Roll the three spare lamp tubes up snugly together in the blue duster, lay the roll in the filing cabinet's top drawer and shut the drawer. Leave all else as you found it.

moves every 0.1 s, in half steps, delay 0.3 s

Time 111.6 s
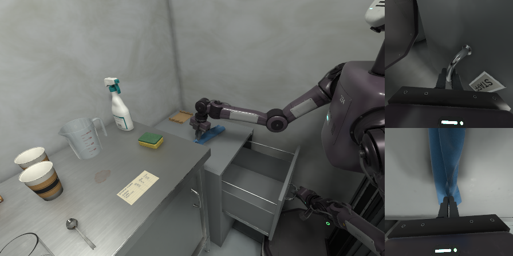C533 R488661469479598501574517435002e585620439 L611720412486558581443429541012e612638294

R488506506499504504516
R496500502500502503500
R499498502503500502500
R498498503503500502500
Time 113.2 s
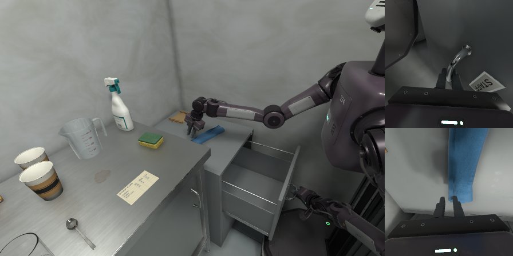C533 R478658475467594508568529433018e581616441 L611720412486557581443429541012e612638294

R503490507506496512540
R507486515510494520540
R508478520515492528540
R509476521520490531540e542546479
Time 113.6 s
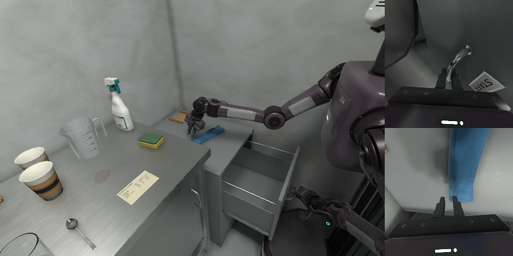C533 R478657475464593509568532434018e582617440 L611720412486557581443429541012e612638294

R508476523520490531540e541540477
R508478520520492531540e541536480
R508476520520492531537e540532482
R508478520521494530500e539530483
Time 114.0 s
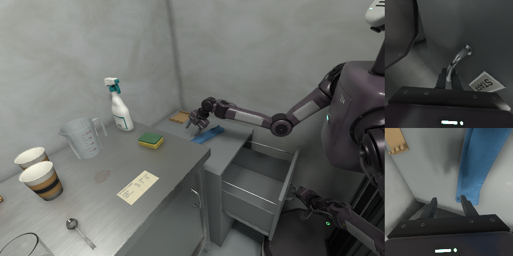C533 R480653479445582516563553444066e590626437 L611720412486558581443429541012e612638294

R509480521524496529500e539528486
R510484520524500529500
R510486520525502527500
R512488518524506525500
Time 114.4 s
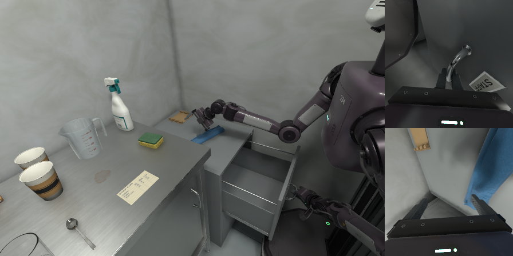C533 R481648485425561526549577459110e602635432 L611720412486558581443429541012e612638294

R512492518523508526500
R513494516526510526500
R513496516527512524500e525510489
R513498516524514525500
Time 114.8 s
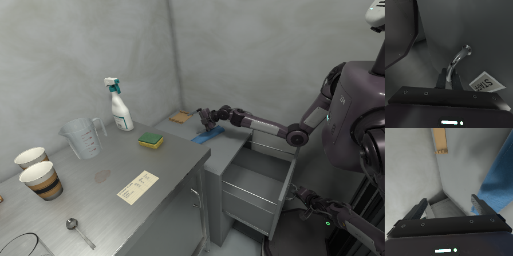C533 R483646489417543536533590471110e609639432 L611720412486558581442429541012e612638294

R514500515524516525500
R514504515524514522500
R513508512519512518500
R508516506512508514500
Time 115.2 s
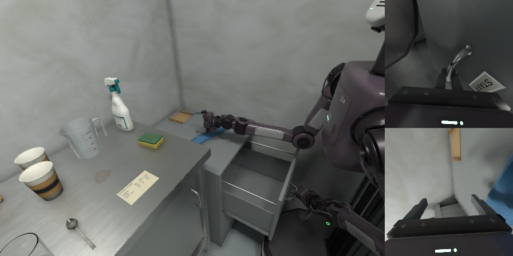C533 R486645493415518550513598487110e615641430 L611720412486558581442429541012e612638294

R503522502
R491516513503500502500
R481504526
R477502533
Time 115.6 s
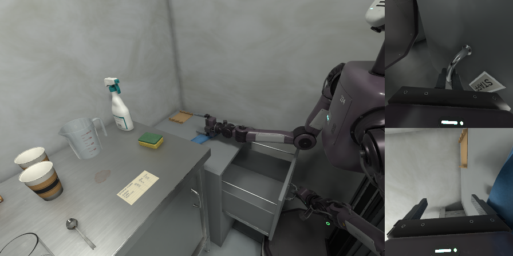C533 R488649495418502558501600499110e616642429 L611720412486558581442429541012e612638294

R476504534
R474504536
R476502534
R477500533
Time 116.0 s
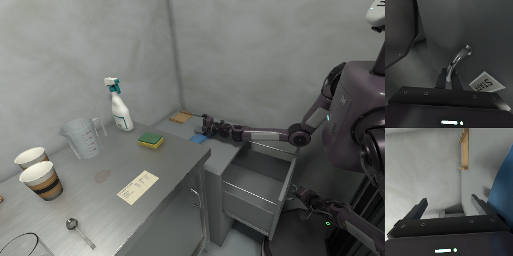C533 R484650501418501557501600500109e611640433 L611720412486558581443429541012e611638294

R478500531
R484498526
R490498517
hold
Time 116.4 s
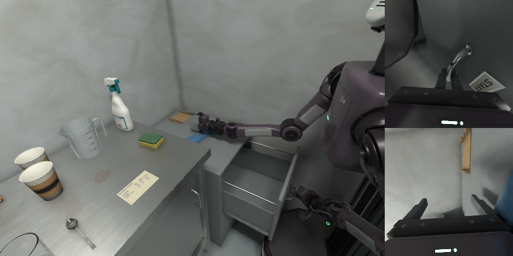C533 R478650509418501557501600500109e604636439 L611720412486558581443429541012e612638294

R500498500
hold
hold
R501488498
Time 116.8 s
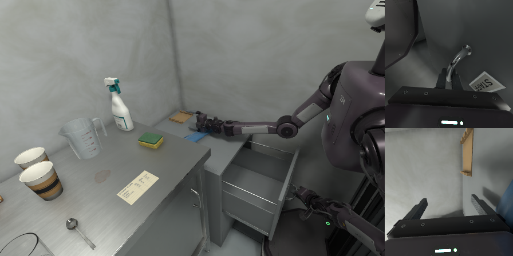C533 R476650512418501558501600499109e601633442 L611720412486558581443429541012e612638294

R502478497498500499496
R509478491492498494500
R517486483485494487500
R525496476478492479500
R530502472473492476500e522514483
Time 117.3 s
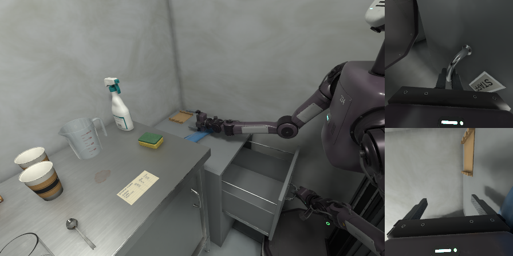C533 R476648512418503557502600498110e602634441 L611720412486558581443429541012e612638294

R530506472473492476496e514510483
R528508471473492476500
R528508471471494475496
R529506474471494475500
